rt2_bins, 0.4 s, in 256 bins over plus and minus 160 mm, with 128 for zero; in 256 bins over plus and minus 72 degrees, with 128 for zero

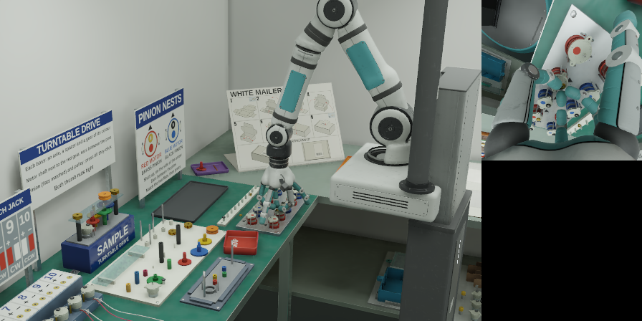R 384 53 40, 0 0 -100, 94 -33 0, 11, tips 0 -13 132, 102 -33 138, 8 11 132, -9 11 132, -102 -34 137. Camera -348 1736 885, 43 -83 -35, -89 -46 0

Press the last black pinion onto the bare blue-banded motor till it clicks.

0 158 147 142 128 128 140 231 128 127 128 132 126 124 128 128 128 128 128 128 123 127 124
